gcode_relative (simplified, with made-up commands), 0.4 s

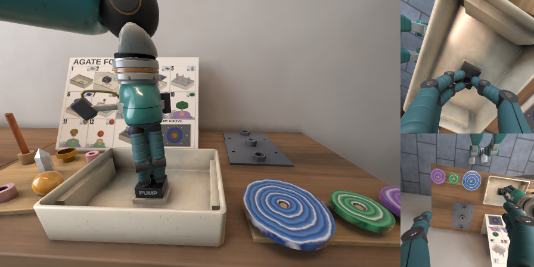R 396 -189 349, 0 0 -100, 0 100 0, 126, tips 0 -75 146, 12 74 147, -12 74 147. L 430 37 52, -5 -1 -100, 97 25 -5, 10, tips 0 15 144, 12 -12 146, -12 -10 146. Base. Head -9 21. Camera 195 -14 209, 93 -14 -35, -15 -99 0

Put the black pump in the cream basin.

T2 G91 G1 X0.1 Y-0.1 Z-3.0 A0.0 B0.0 C0.0 S0.0
T2 M100 (thumb) 0.0 15.8 7.0
T2 M100 (index) 0.0 -12.4 5.0
T2 M100 (middle) 0.0 -14.4 6.0
